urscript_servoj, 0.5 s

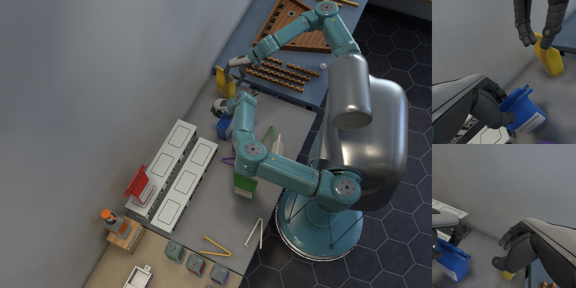R joints 73 71 -70 122 54 -56 82, 509 -252 212, 12 43 -89, 97 -26 0, 27, tips 16 25 124, 21 68 126, 4 68 126. L joints 103 -5 -109 79 61 -61 82, 522 -114 156, 0 1 -100, -96 28 0, 24, tips 15 -27 124, 21 -66 126, 4 -66 125. Torso joints 314. Base. Camera 275 738 1641, 15 -43 -89, -97 -21 -6
servoj([1.2761, 1.2380, -1.2159, 2.1343, 0.9479, -0.9830, 1.4323]) # right
rq_move(182) # right
set_thumb([0.016, 0.025, 0.124]) # right
set_index([0.021, 0.068, 0.126]) # right
set_middle([0.004, 0.068, 0.126]) # right
servoj([1.7926, -0.0874, -1.9088, 1.3871, 1.0627, -1.0705, 1.4289]) # left
rq_move(191) # left
set_thumb([0.015, -0.027, 0.124]) # left
set_index([0.021, -0.066, 0.126]) # left
set_middle([0.004, -0.066, 0.125]) # left
set_torso([0.314])
set_base([0.000, 0.000, 0.0000])

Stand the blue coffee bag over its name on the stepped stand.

rq_move(181) # right
set_thumb([0.016, 0.025, 0.125]) # right
rq_move(255) # left
set_thumb([0.015, -0.033, 0.124]) # left
set_index([0.021, -0.058, 0.125]) # left
set_middle([0.004, -0.058, 0.125]) # left
set_base([0.000, 0.000, -0.0004])
